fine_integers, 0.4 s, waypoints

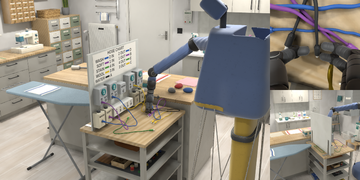R 800 -422 5, 10 9 -99, -51 86 3, 25, tips 0 -24 159, 15 24 160, -15 23 160. Base. Camera -515 1993 1134, 49 -81 -32, -86 -51 -2
80009,-42246,464,-7987,29097,951,2517,0,-2447,15892,1517,2358,16011,-1517,2281,15998,0,0,0

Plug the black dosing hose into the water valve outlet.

79728,-42322,228,-9575,28559,1016,2612,0,-2444,15890,1517,2413,16061,-1517,2380,15998,-3,-2,-6
